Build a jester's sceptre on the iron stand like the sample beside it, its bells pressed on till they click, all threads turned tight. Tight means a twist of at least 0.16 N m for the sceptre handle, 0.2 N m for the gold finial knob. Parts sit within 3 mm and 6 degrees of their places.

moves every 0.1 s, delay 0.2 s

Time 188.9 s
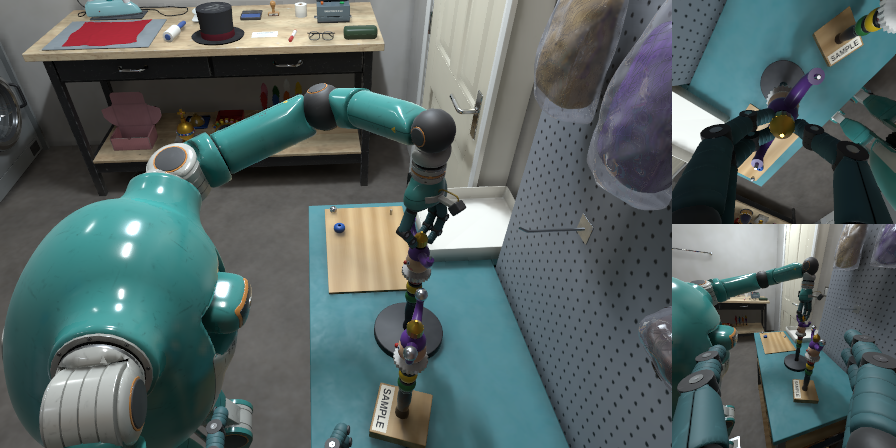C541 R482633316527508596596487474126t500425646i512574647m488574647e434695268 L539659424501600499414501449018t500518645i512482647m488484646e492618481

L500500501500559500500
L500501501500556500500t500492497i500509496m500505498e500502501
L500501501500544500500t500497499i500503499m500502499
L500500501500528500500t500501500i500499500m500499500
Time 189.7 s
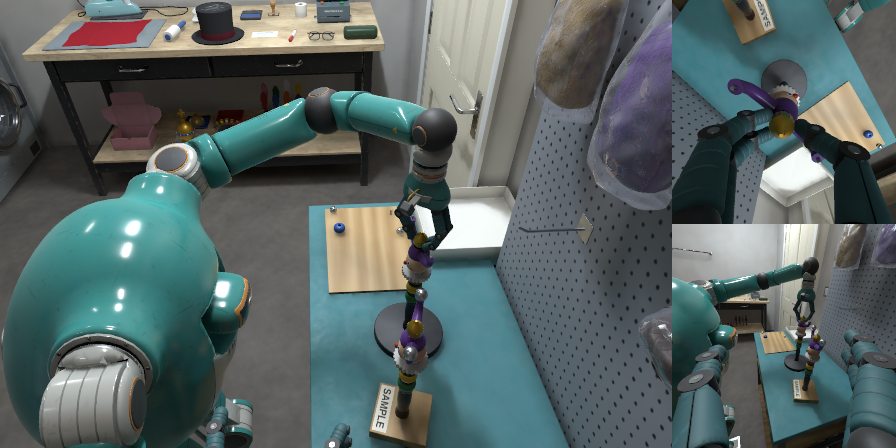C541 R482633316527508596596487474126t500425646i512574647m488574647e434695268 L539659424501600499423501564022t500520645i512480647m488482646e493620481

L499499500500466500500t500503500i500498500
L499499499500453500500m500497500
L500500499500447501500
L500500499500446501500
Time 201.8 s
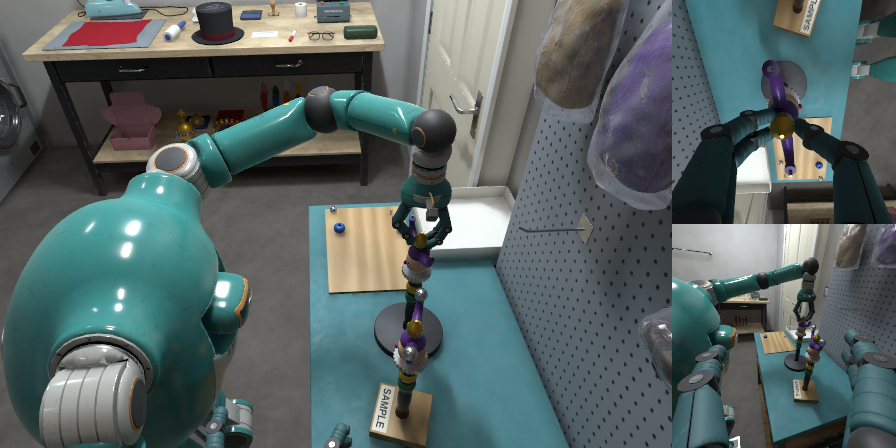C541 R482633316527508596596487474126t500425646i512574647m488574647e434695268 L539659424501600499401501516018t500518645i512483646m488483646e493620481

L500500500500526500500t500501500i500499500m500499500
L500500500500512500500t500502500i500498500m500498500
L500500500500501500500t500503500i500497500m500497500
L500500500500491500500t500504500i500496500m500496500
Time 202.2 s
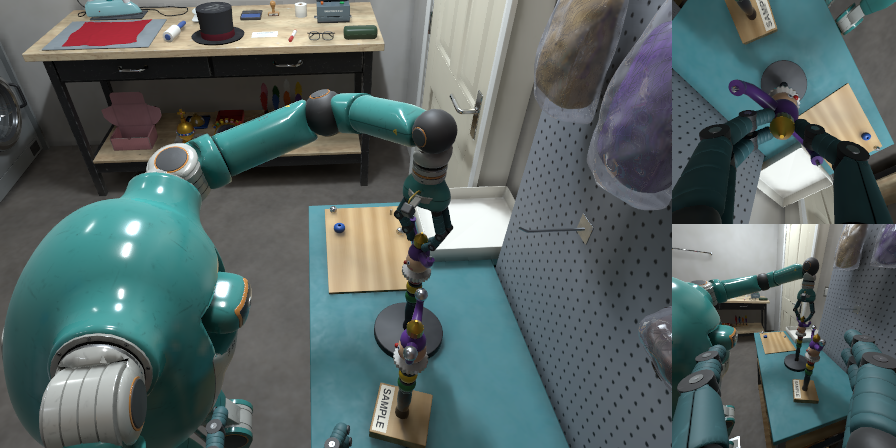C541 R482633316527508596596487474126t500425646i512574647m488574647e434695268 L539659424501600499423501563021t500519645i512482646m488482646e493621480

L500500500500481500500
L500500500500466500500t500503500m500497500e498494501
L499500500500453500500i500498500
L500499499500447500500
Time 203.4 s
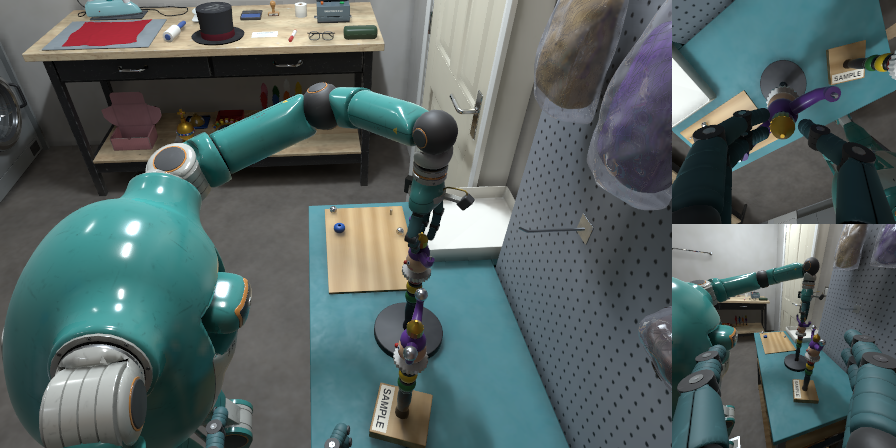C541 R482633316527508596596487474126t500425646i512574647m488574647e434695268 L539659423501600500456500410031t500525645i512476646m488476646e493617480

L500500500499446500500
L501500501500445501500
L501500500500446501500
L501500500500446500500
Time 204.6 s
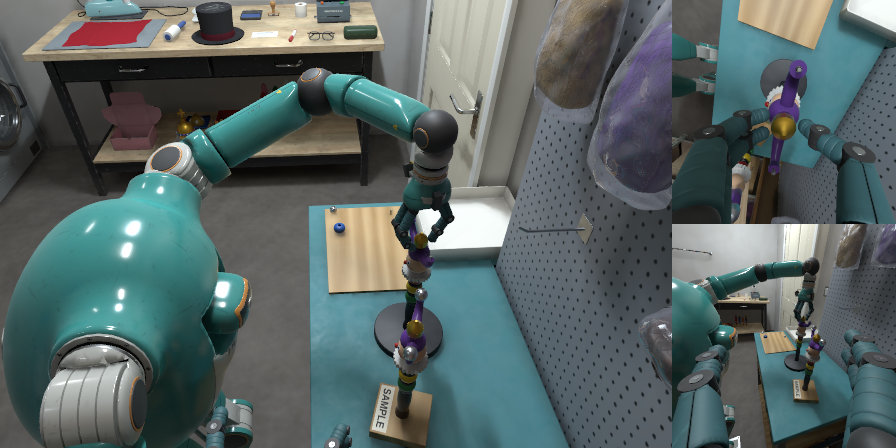C541 R482633316527508596596487474126t500425646i512574647m488574647e434695268 L540659424501600500592500540031t500525645i512476646m488476646e490609480

L499500501499448500500t500496500i500504500m500504500
L500500500500460501500t500495500m500505500
L500500500500474501500t500495500i500504500
L500500500500487500500t500495500i500504500m500505500
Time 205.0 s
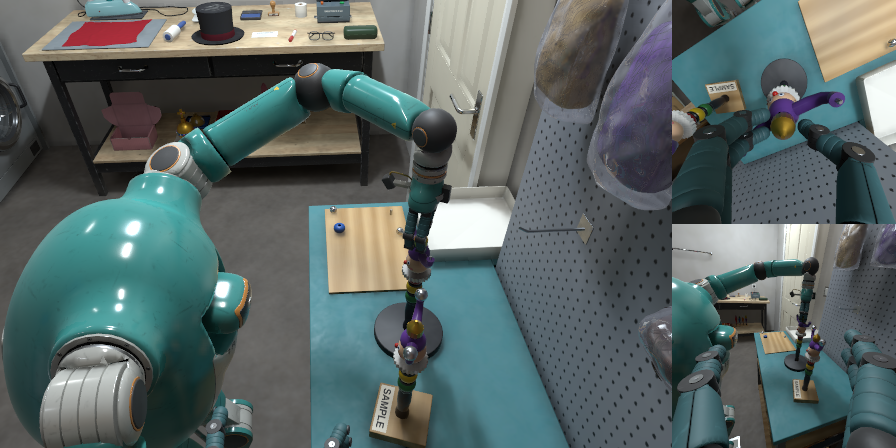C541 R482633316527508596596487474126t500425646i512574647m488574647e435695268 L540659424501600499537500593028t500523645i512478646m488478646e489607480

Lt500499500i500501500m500501500
Lt500496498i500502499m500502499
Lt500492497i500505498m500506498
L500500500500502500500t500487495i500508497m500509497
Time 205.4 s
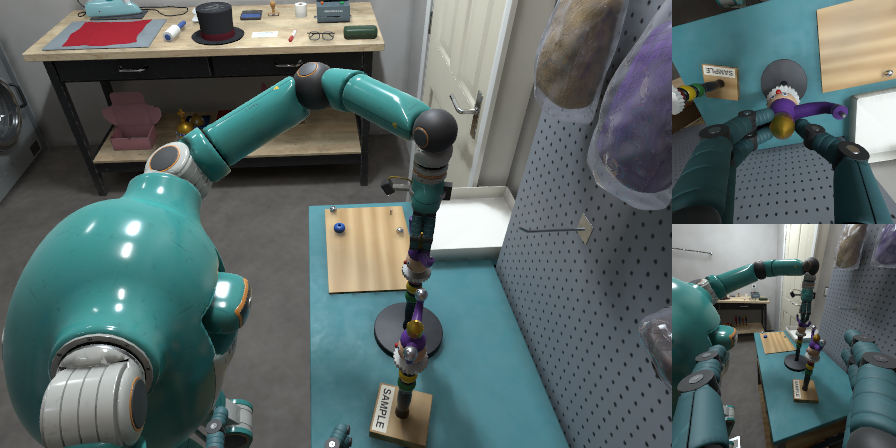C541 R482633316527508596596487474126t500425646i512574647m488574647e435695268 L540659424501600499521500598022t500520646i512481646m488481647e489606479

L500500500500509500500
L500500499500519500500i500508498m500509497
L500500499500534500500
L500500499500547500500t500488496e501503500
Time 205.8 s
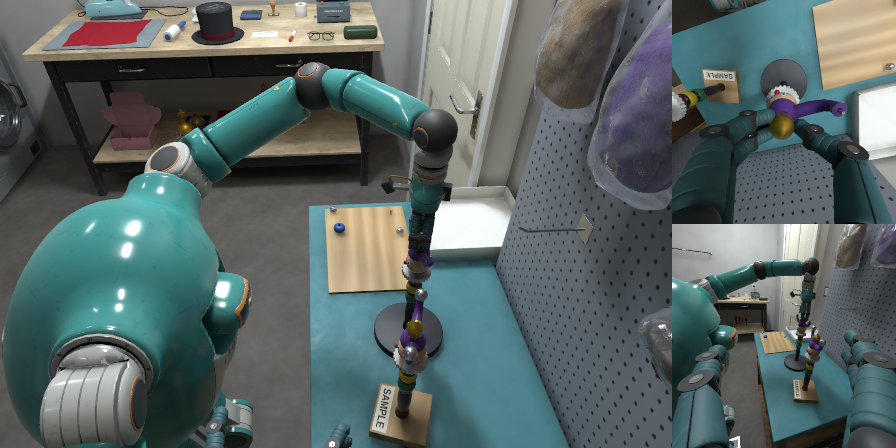C541 R482633316527508596596487474126t500425646i512574647m488574647e435695268 L540659424501600499530500595018t500518645i512482646m488482646e489606480

L500500499500552500500
L500500499500554499500
L500500499500555499500
L499500499501555499500
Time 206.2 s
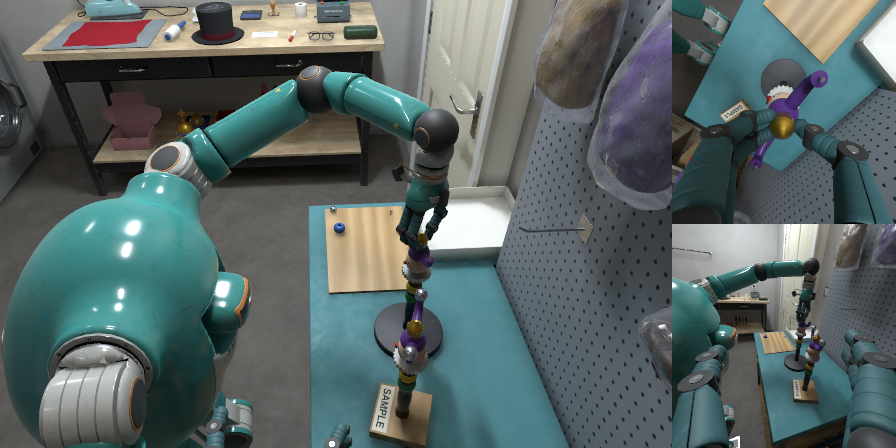C541 R482633316527508596596487474126t500425646i512574647m488574647e434695268 L540659424501600499584500554018t500518645i512483646m488483646e489608480

L499500499501555499500
L499500499500554500500
L499500499500554500500
L499500500501554500500
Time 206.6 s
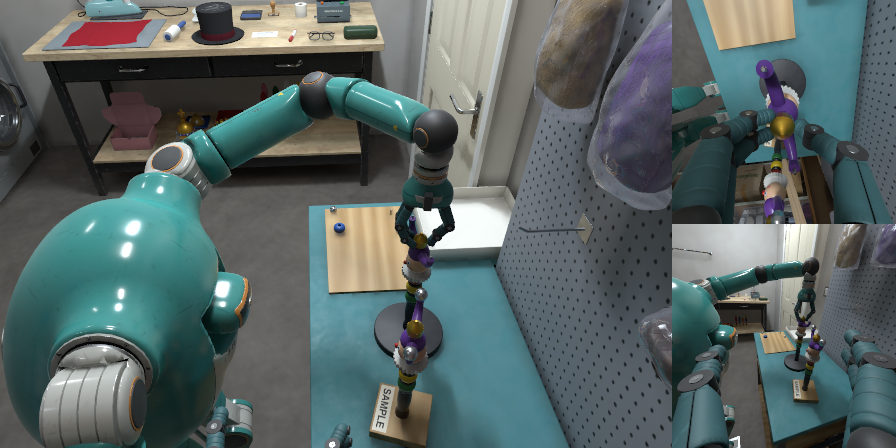C541 R483633316527508596596487474126t500425646i512574647m488574647e434695268 L540659423501600499597499476018t500518645i512483646m488483646e491611480

L499500500501555499500e501503500
L499500500500555499500
L499500500500555500500
L499500500500554500500
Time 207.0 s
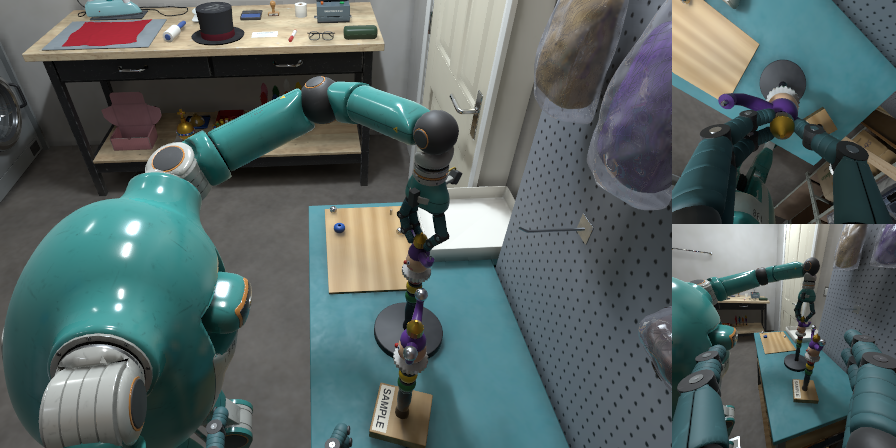C541 R482633316527508596596487474126t500425646i512574647m488574647e434695268 L540659423501600499549499413018t500518645i512483646m488483646e492614480

L499500500500554500500
L499500500500555499500
L499500501501554499500
L499500501501554500500
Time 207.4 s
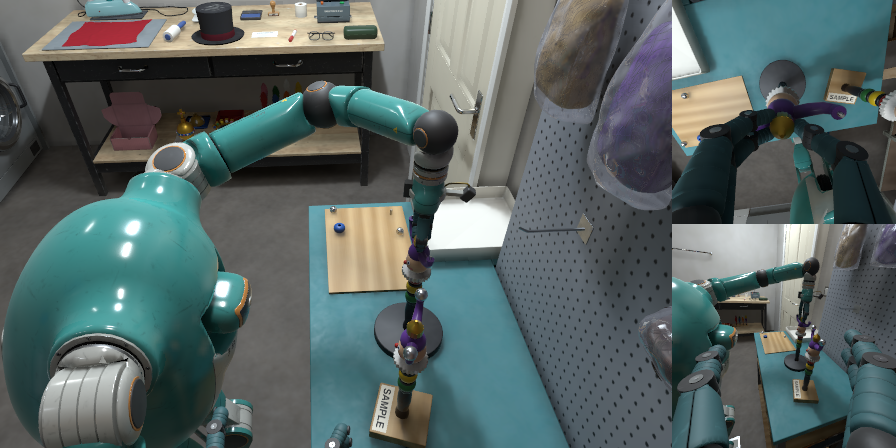C541 R482633316527508596596487474126t500425646i512574647m488574647e434695268 L539659423501600499470499405018t500518645i512483646m488483646e492616480

L499500501500555500500e501501500
L500500501500555500500
L500500501500554499500
L500500500500554499500
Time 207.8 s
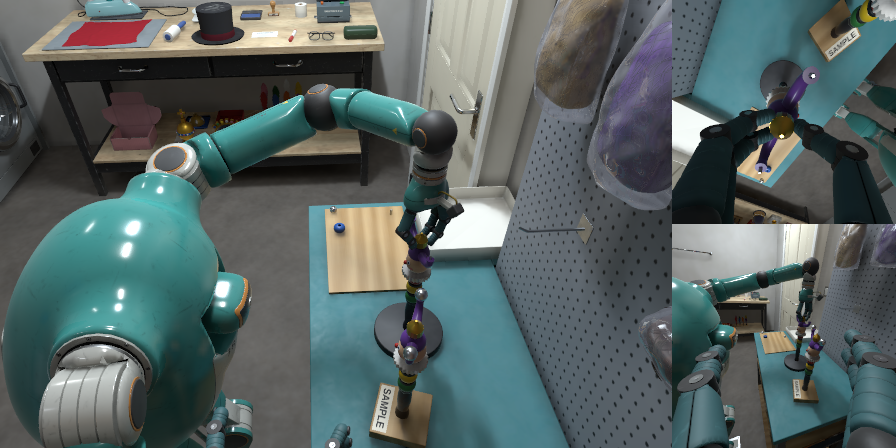C541 R482633316527508596596487474126t500425646i512574647m488574647e434695268 L539659423501600499410500457018t500518645i512483646m488483646e493618480

L500500501500555500500
L500500500501552500500t500491497i500506498m500506498
L500500500500540500500t500497499i500502499m500502499
L500500500500526500500t500501500i500499500m500499500
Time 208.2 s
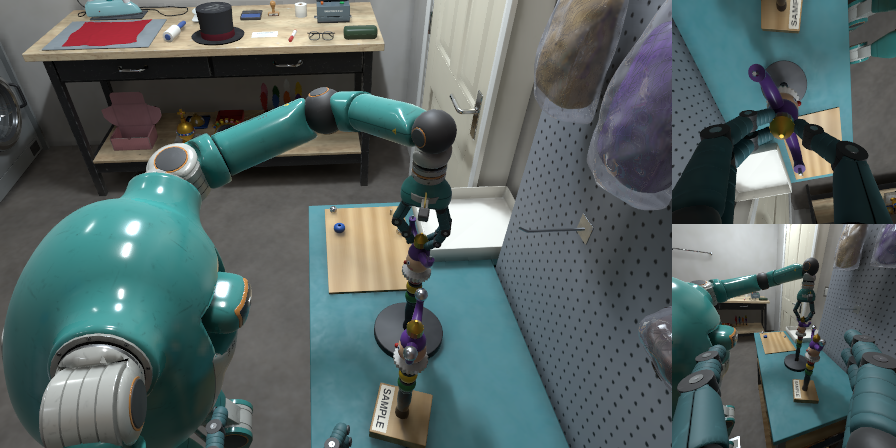C541 R482633316527508596596487474126t500425646i512574647m488574647e434695268 L539659424501600499407501535018t500518645i512483646m488483646e493620480

L500500500500513500500t500502500i500498500m500498500
L500500500500501500500t500503500i500497500m500497500
L500500500500490500500t500504500i500496500m500496500
L500500500500481500500i500497500
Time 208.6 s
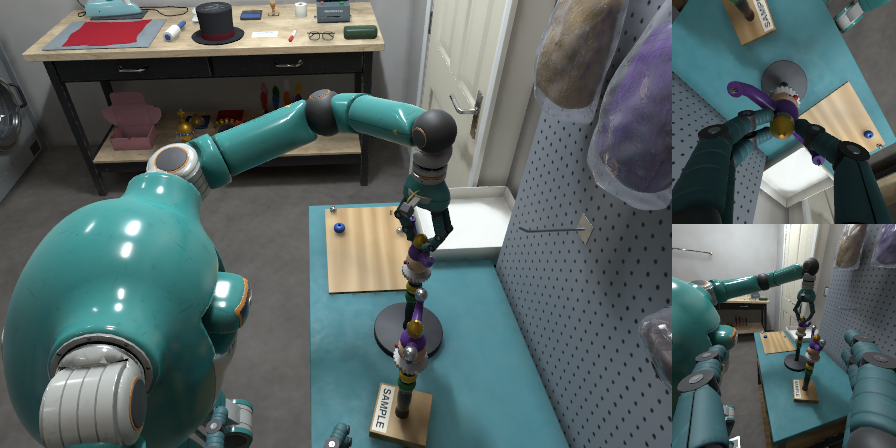C541 R482633316527508596596487474126t500425646i512574647m488574647e434695268 L539659424501600499423501564022t500520646i512481646m488481646e493621480

L500500500500466500500t500503500i500498500
L500500499500453500500t500502500i500499500
L500500499500447500500i500499500m500499500e498493500
L500500499500446500500t500501500
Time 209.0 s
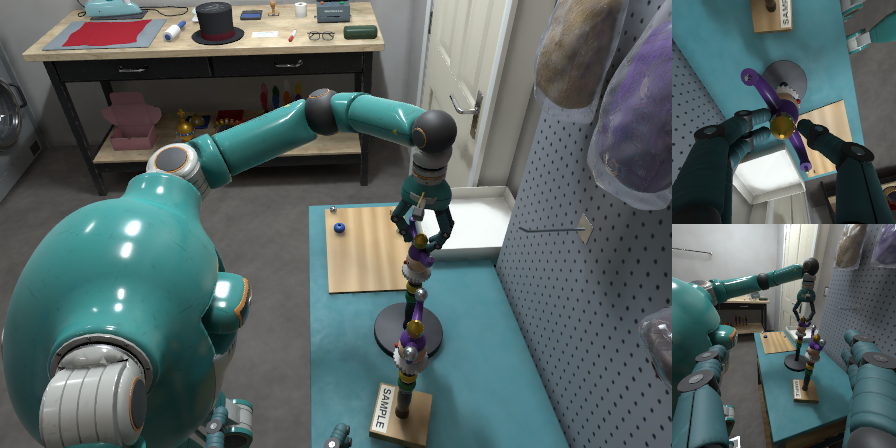C541 R482633316527508596596487474126t500425646i512574647m488574647e434695268 L539659424501600499404501530029t500524646i512478646m488477646e493621480

L500500500499446500500i500499500
L500500500499445501500
L500500500500446501500
L501500499500446500500
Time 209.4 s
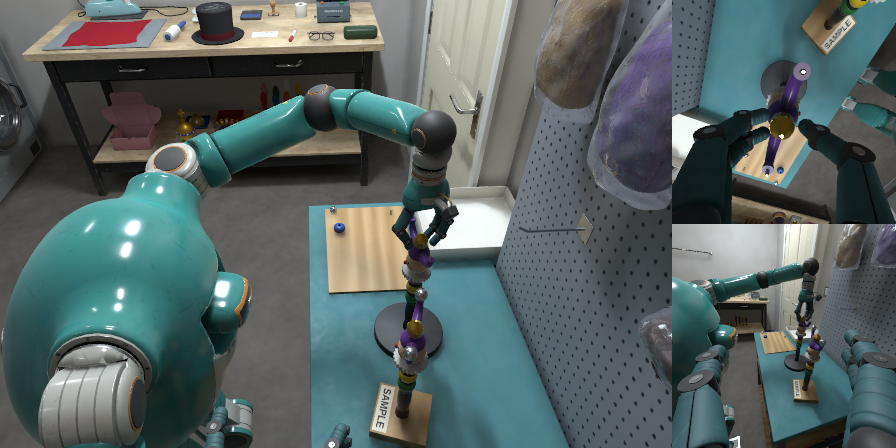C541 R482633316527508596596487474126t500425646i512574647m488574647e434695268 L539659423501600499412501452031t500525646i512477646m488477646e493619480

L501500499500446500500
L500500500500445500500e498492500
L500500500499446500500
L501500500499446500500
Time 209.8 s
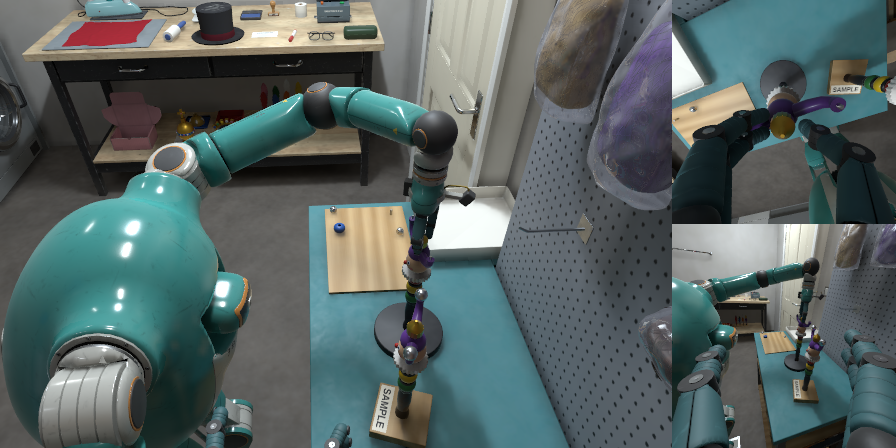C541 R482633316527508596596487474126t500425646i512574647m488574647e434695268 L539659423501600500475500403031t500525646i512476646m488477646e492617480

L501499500500446501500
L500500500500446501500
L500500500500445500500
L501500501500446500500
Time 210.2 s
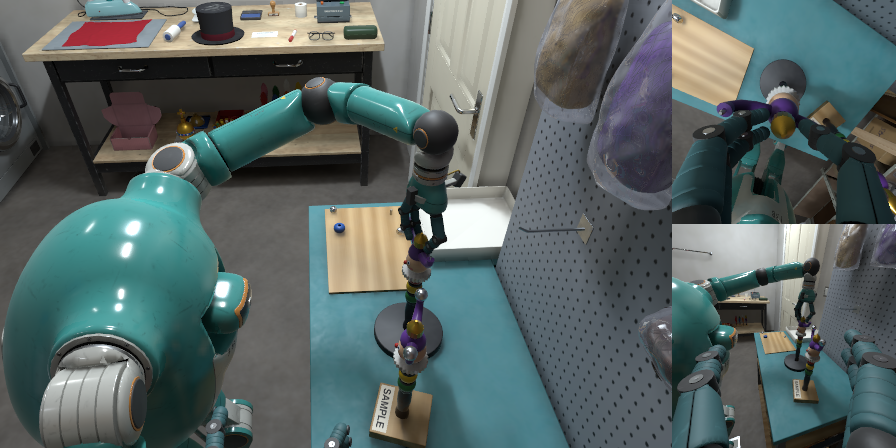C541 R482633316527508596596487474126t500425646i512574647m488574647e434695268 L540659423500600499553499415031t500525646i512476646m488477646e492614480

L501500501499446500500e497492500
L500500501499445500500
L500499501500446501500
L500501501500446501500
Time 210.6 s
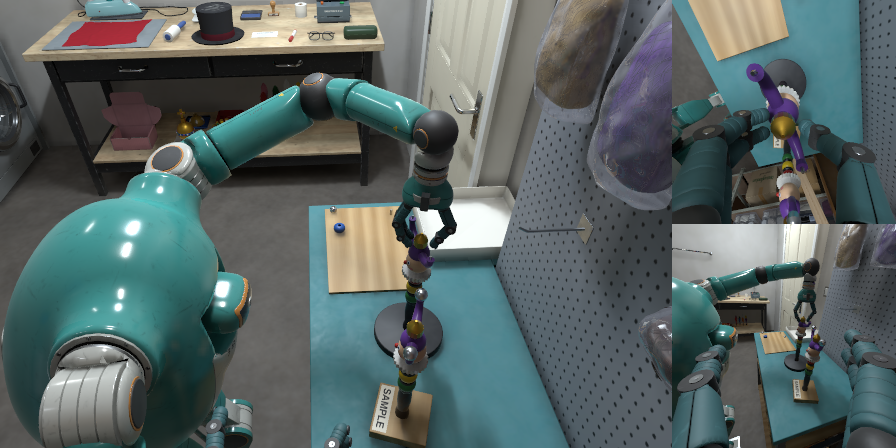C541 R482632316527508596596487474126t500425646i512574647m488574647e434695268 L540659423501600499598499481031t500525646i512476646m488477646e491612480

L500500500500446500500
L499500500500446500500
L499499500499445500500
L500500501499448501500t500496500i500503500m500504500e497491499
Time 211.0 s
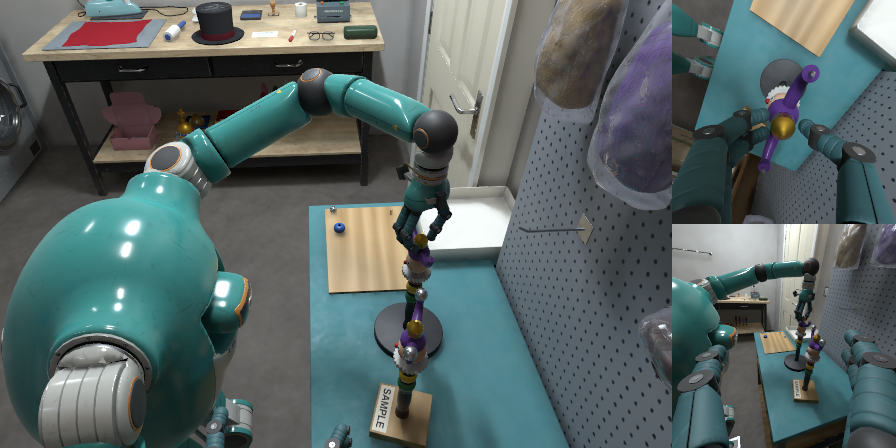C541 R482633316527508596596487474126t500425646i512574647m488574647e434695268 L540659424501600500582499558031t500525646i512476646m488477646e490609480

L500500500500460501500t500495500i500504500
L500500500500474500500t500495500i500504500m500504500
L499499500500487500500t500495500i500504500m500504500
Lt500499500i500504500m500504500
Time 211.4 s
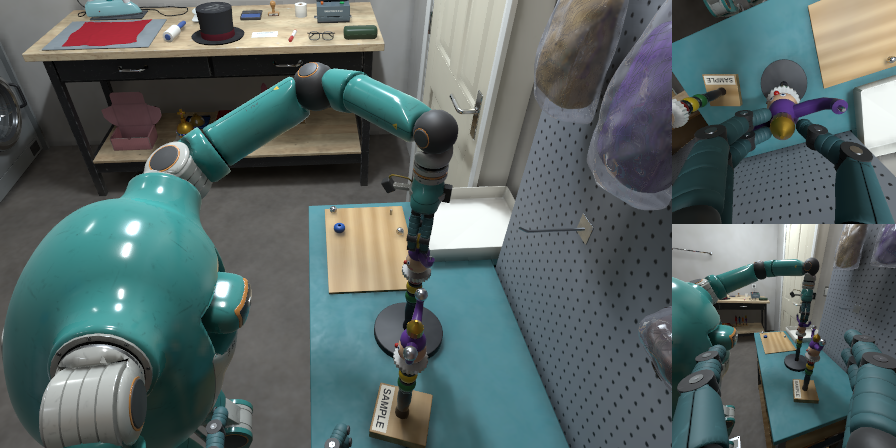C541 R482633316527508596596487474126t500425646i512574647m488574647e434695268 L540659424501600500529500596025t500521646i512479646m488480646e489606479

L500500500t500497499i500501500m500501500
Lt500493497i500503499m500504498
L500500500500501500500t500488495i500507497m500508497
L500500500500509500500t500487495m500509497
L500500499500519500500t500491497i500505498m500506498
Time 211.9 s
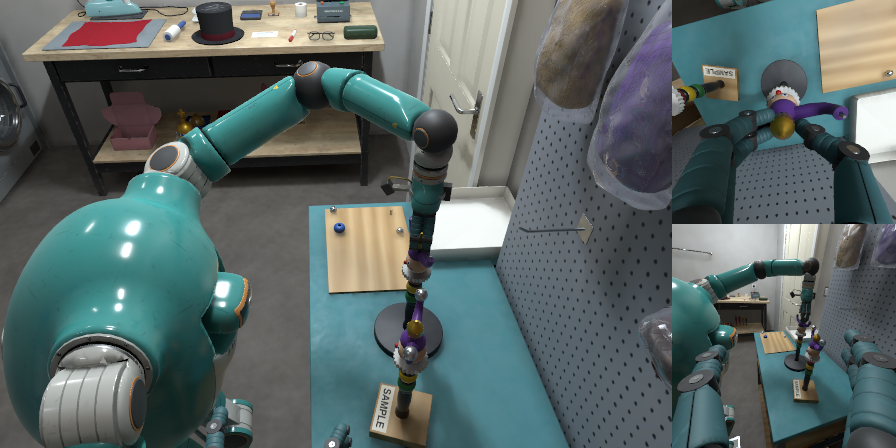C541 R482633316527508596596487474126t500425646i512574647m488574647e434695268 L539659424501600500521500598021t500519645i512482646m488481646e489606479

L500500499500534499500i500504499
L500500499500547499500
L500500499500553500500i500505499m500507498
L500500499500554500500t500490497
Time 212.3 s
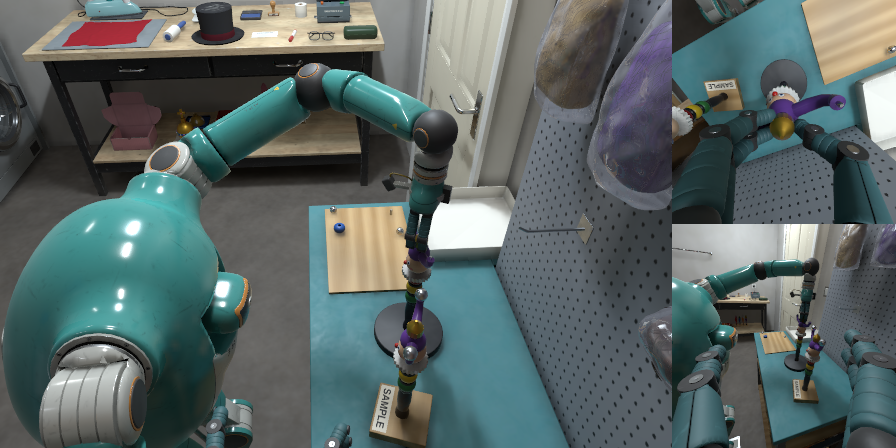C541 R482633316527508596596487474126t500425646i512574647m488574647e434695268 L540659424501600499548500588019t500518645i512483646m488482646e489607480

L500500499500555500500t500488496i500507498m500509498
L500500499501555499500m500509497
L499500499501555499500
L499500499500554500500t500488495e501503500
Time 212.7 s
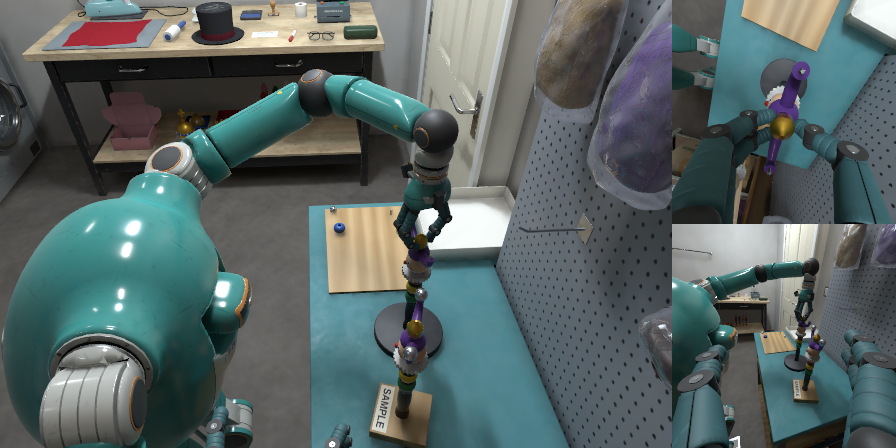C541 R482633316527508596596487474126t500425646i512574647m488574647e434695268 L540659424501600499596500526018t500518645i512483646m488482646e490611480

L499500499500554500500
L499500499500555499500
L498500499500555499500
L498500499501554500500
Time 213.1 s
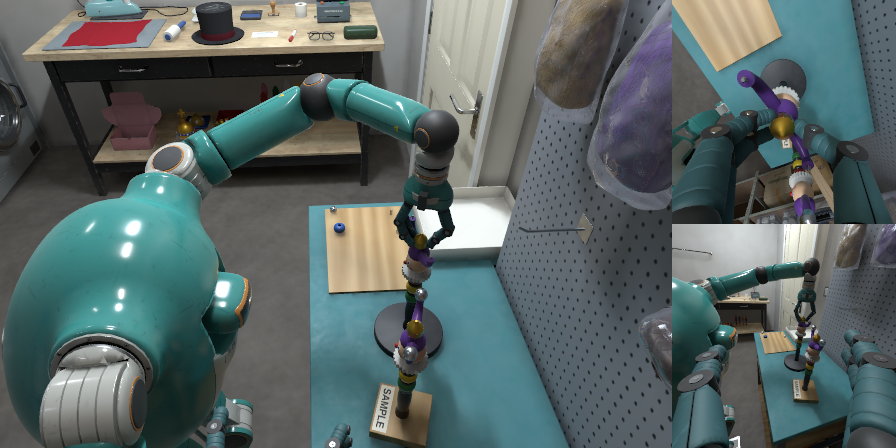C541 R483633316527508596596487474126t500425646i512574647m488574647e434695268 L540659423501600499585499448018t500518645i512483646m488483646e491613480

L498500500501555500500
L498500500500554500500
L498500500500554500500
L498500500500555499500
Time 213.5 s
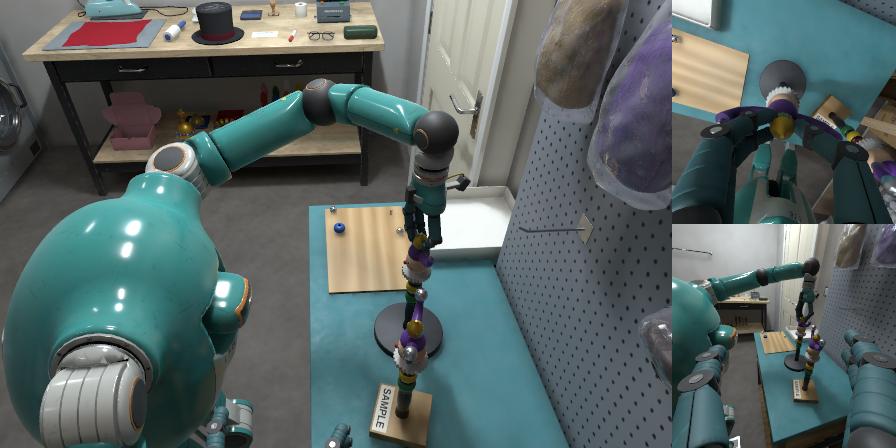C541 R483633316527508596596487474126t500425646i512574647m488574647e434695268 L540659423501600499520499402018t500518645i512483646m488483646e492615480

L498500501500555499500e500502502
L499500501501555500500
L499500501501555500500
L499500501500554500500
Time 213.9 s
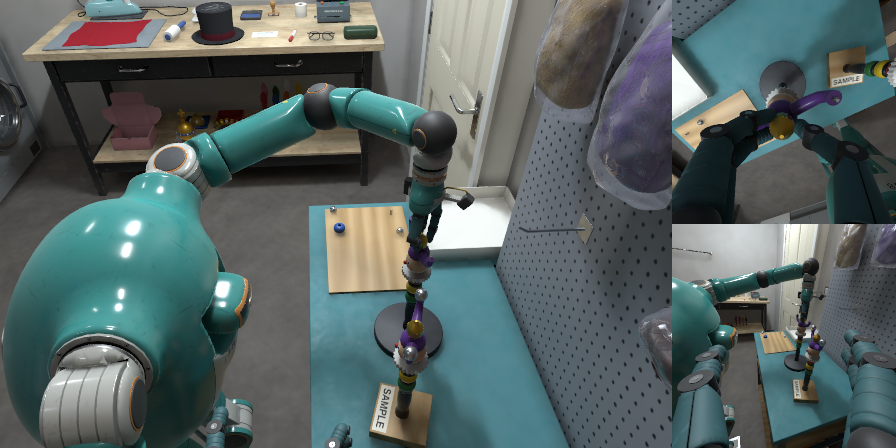C541 R482633316527508596596487474126t500425646i512574647m488574647e434695268 L539659423501600499443500418018t500518645i512483646m488482646e492618480

L499500501500554500500t500492497i500504498m500506498
L500500501500554500500
L500500501500555500500
L500500501500552499500t500494498i500504499m500505499
